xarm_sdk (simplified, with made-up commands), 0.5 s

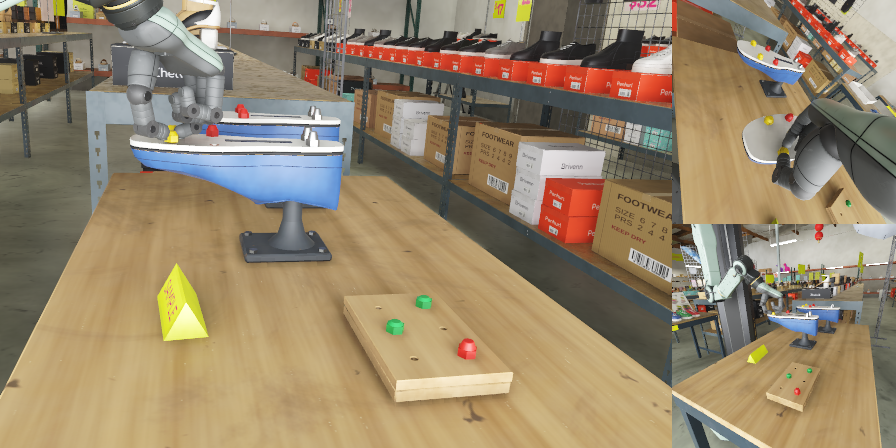R 184 348 159, -1 -1 -100, -32 95 -1, 3, tips 22 40 128, 24 71 131, 8 53 88, -14 49 78. Base. Camera 932 64 297, -77 56 -29, 57 82 6
arm.set_servo_cartesian([184.0, 347.7, 158.8, -179.7, -0.4, -161.3])
arm.set_gripper_position(24)
arm.move_thumb(22.1, 39.7, 127.8)
arm.move_index(24.1, 71.0, 130.8)
arm.move_middle(8.3, 52.9, 87.5)
arm.move_ring(-13.7, 48.8, 77.7)
base.move(0.0, 0.0, 0.0)

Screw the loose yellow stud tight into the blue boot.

arm.set_servo_cartesian([185.0, 344.2, 158.9, -179.9, 0.2, -198.4])
arm.set_gripper_position(0)
arm.move_thumb(23.6, 49.0, 123.9)
arm.move_index(26.2, 60.0, 124.9)
arm.move_middle(8.3, 53.0, 79.5)
arm.move_ring(-13.7, 49.8, 71.5)
